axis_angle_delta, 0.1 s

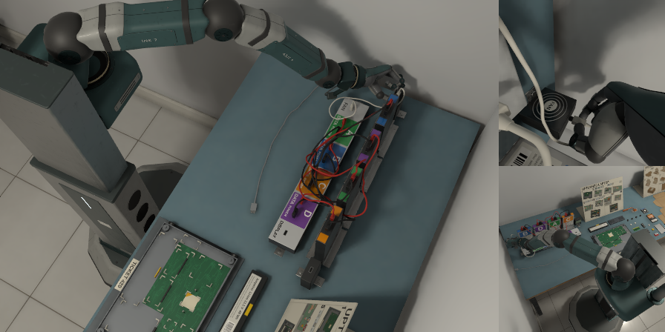R 460 -687 84, -13 -87 -47, 99 -15 0, 1, tips 18 34 107, 19 57 108, 7 44 65. Base. Camera -464 -792 1431, 37 26 -89, 45 -89 -7

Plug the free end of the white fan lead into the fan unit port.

position: 0.0 0.0 -0.1; rotation: -0.11 0.60 -0.80 0.1; gripper: 0.0; thumb: 0.1 0.4 -0.1; index: 0.1 -0.4 -0.2; middle: 0.0 0.0 0.0
base: 0.0 0.0 0.0
